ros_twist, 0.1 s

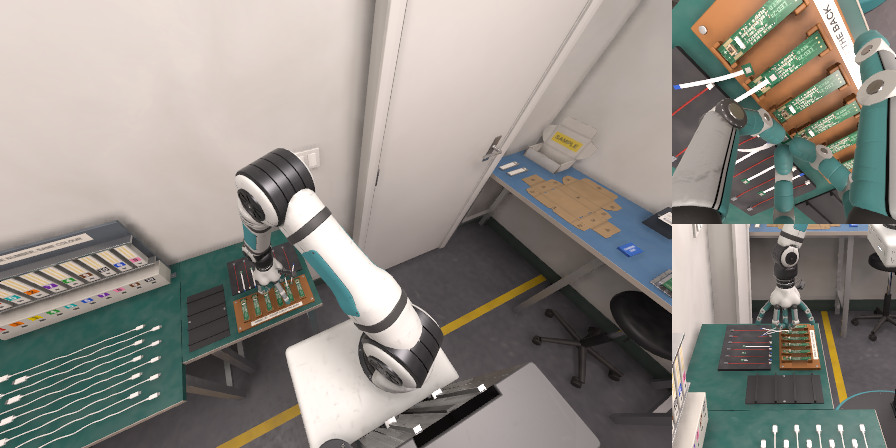R 479 219 866, 0 0 -100, 0 100 0, 9, tips 0 -12 133, 93 -30 143, 8 11 133, -8 10 133, -93 -30 143. Base. Camera 12 158 1731, 58 -26 -77, -40 -92 0

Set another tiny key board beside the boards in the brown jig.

twist: {linear: {x: -0.038, y: 0.001, z: -0.074}, angular: {x: 0.00, y: 0.00, z: 0.00}}
gripper: {position: 0.000}
thumb: {thumb_x: 0.000, thumb_y: 0.000, thumb_z: 0.000}
index: {index_x: 0.000, index_y: 0.000, index_z: 0.000}
middle: {middle_x: 0.000, middle_y: 0.000, middle_z: 0.000}
ring: {ring_x: 0.000, ring_y: 0.000, ring_z: 0.000}
little: {little_x: 0.000, little_y: 0.000, little_z: 0.000}
cmd_vel: {linear: {x: 0.000, y: 0.000}, angular: {z: 0.00}}
